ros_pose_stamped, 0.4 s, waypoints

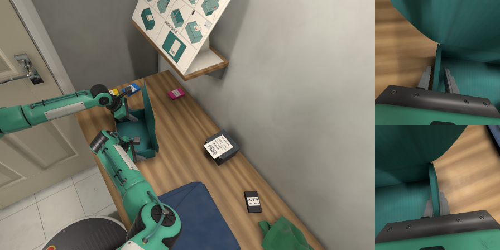R 492 144 24, 53 -22 -82, -36 -93 1, 9. L 581 347 33, 52 -21 -82, -41 -91 -3, 30. Base. Camera 330 -204 803, 46 37 -81, 76 -64 13
right_pose: {position: {x: 0.4917, y: 0.1444, z: 0.0236}, orientation: {x: 0.938, y: -0.175, z: 0.293, w: 0.062}}
right_gripper: {position: 0.0091}
left_pose: {position: {x: 0.5814, y: 0.3467, z: 0.0334}, orientation: {x: 0.933, y: -0.204, z: 0.292, w: 0.050}}
left_gripper: {position: 0.0304}
base: {forward: 0.0000, left: 0.0000, turn_left: 0.000}

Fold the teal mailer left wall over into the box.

right_pose: {position: {x: 0.4922, y: 0.1430, z: 0.0152}, orientation: {x: 0.934, y: -0.173, z: 0.307, w: 0.066}}
right_gripper: {position: 0.0000}
left_pose: {position: {x: 0.5830, y: 0.3494, z: 0.0325}, orientation: {x: 0.933, y: -0.204, z: 0.292, w: 0.050}}
